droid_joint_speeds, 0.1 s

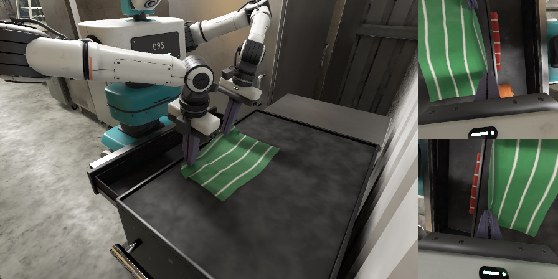R joints 109 38 -111 101 -66 81 -32, 415 -159 990, -18 6 -98, 98 0 -18, 3. L joints 112 23 -115 99 -56 67 -27, 402 39 994, -18 -19 -96, -98 0 18, 2. Torso joints 402. Base. Camera 780 -538 1382, -52 67 -53, 79 61 0

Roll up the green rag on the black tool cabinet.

[-0.18, -0.27, 0.05, -0.70, 0.44, 0.49, -0.36, 0.96, -0.25, -0.14, 0.14, -0.64, 0.45, 0.58, -0.35, 1.00, 0.000, 0.000, 0.000, 0.00]
